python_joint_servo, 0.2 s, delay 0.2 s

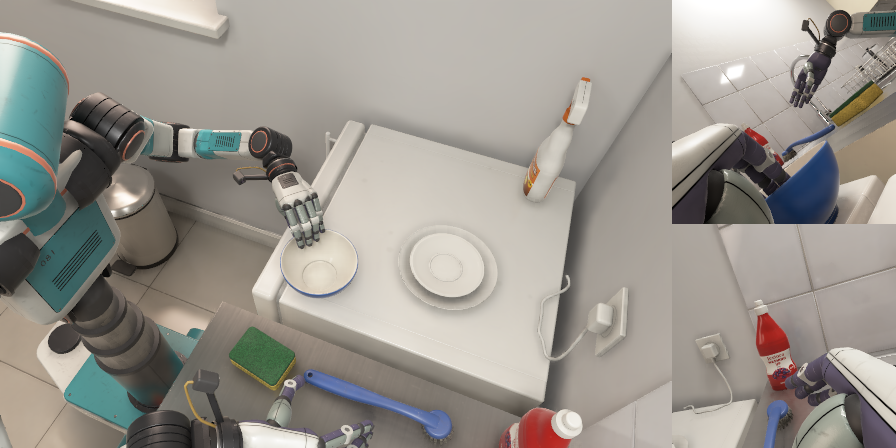R joints 50 38 -26 118 48 -64 79, 596 -79 1043, 25 81 -54, 97 -22 11, 93, tips 15 -10 122, 21 103 119, 4 105 123, -13 105 119, -28 101 98. L joints -18 35 29 133 100 -50 -48, 401 235 902, 50 -50 -71, -50 50 -71, 34, tips 15 -23 122, 21 -72 123, 4 -72 123, -13 -72 119, -28 -74 108. Torso joints 314. Camera 664 -247 1715, -21 54 -81, 93 37 1
right.servo_j([0.880, 0.656, -0.453, 2.059, 0.839, -1.115, 1.376])
right.gripper.move(0.093)
right.move_thumb(0.015, -0.010, 0.122)
right.move_index(0.021, 0.103, 0.119)
right.move_middle(0.004, 0.105, 0.123)
right.move_ring(-0.013, 0.105, 0.119)
right.move_little(-0.028, 0.101, 0.098)
left.servo_j([-0.316, 0.612, 0.498, 2.316, 1.748, -0.866, -0.834])
left.gripper.move(0.034)
left.move_thumb(0.015, -0.023, 0.122)
left.move_index(0.021, -0.072, 0.123)
left.move_middle(0.004, -0.072, 0.123)
left.move_ring(-0.013, -0.072, 0.119)
left.move_little(-0.028, -0.074, 0.108)
torso.move(0.314)

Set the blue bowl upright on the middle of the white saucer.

right.servo_j([0.880, 0.655, -0.453, 2.057, 0.839, -1.114, 1.375])
left.servo_j([-0.313, 0.614, 0.494, 2.313, 1.745, -0.865, -0.832])
left.gripper.move(0.026)
left.move_thumb(0.015, -0.027, 0.122)
left.move_index(0.021, -0.066, 0.123)
left.move_middle(0.004, -0.068, 0.123)
left.move_ring(-0.013, -0.069, 0.119)
left.move_little(-0.028, -0.071, 0.108)
